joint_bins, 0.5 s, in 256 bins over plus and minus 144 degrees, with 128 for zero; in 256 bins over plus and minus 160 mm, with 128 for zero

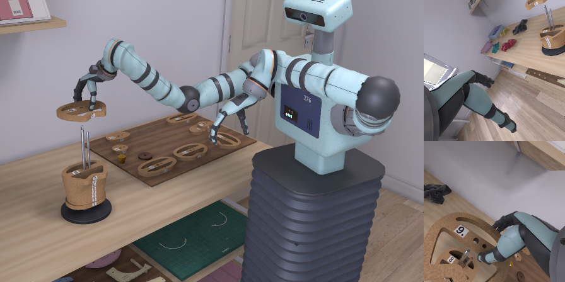R joints 77 15 13 62 21 -134 114, 675 -309 1119, 25 7 -96, 28 -96 0, 54, tips 13 5 105, 18 72 105, 4 70 105. L joints 117 69 -79 127 113 -99 116, 431 119 1155, 0 0 -100, -100 0 0, 81, tips 13 10 103, 18 -89 104, 3 -90 105. Torso joints 258. Base. Camera 1075 1058 1668, -48 -77 -42, -86 51 6

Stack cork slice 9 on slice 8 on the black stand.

125 127 127 130 127 130 128 123 128 128 128 128 128 128 128 128 128 128 128 128 128 128 128 128 255 128 128 128 128 128 128 128 128 128 128 128 128 128
